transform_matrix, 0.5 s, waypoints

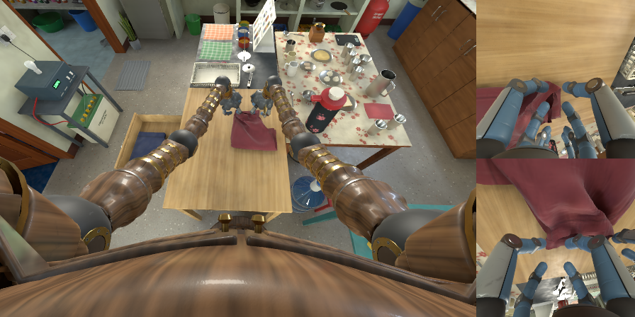R 903 -100 187, 29 17 -94, 65 68 33, 58, tips 0 -39 179, 39 0 179, 0 39 179, -39 0 178. L 894 59 188, 30 -16 -94, 69 72 9, 45, tips 0 32 179, 32 0 179, 0 -32 179, -32 0 179. Base. Camera 102 2 1076, 43 2 -90, 4 -100 0
right matrix: -0.700 0.652 0.291 0.903 0.709 0.685 0.170 -0.100 -0.088 0.325 -0.942 0.187; gripper: 0.058; thumb: 0.000 -0.039 0.179; index: 0.039 0.000 0.179; middle: 0.000 0.039 0.179; ring: -0.039 0.000 0.178
left matrix: -0.659 0.691 0.298 0.894 0.678 0.717 -0.164 0.059 -0.327 0.094 -0.940 0.188; gripper: 0.045; thumb: 0.000 0.032 0.179; index: 0.032 0.000 0.179; middle: 0.000 -0.032 0.179; ring: -0.032 0.000 0.179
base: 0.000 0.000 0.000

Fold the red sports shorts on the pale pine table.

right matrix: -0.704 0.668 0.239 0.905 0.708 0.685 0.170 -0.099 -0.051 0.289 -0.956 0.144; gripper: 0.060; thumb: 0.000 -0.040 0.179; middle: 0.000 0.040 0.179; ring: -0.040 0.000 0.178
left matrix: -0.676 0.697 0.239 0.896 0.678 0.715 -0.169 0.059 -0.289 0.048 -0.956 0.143
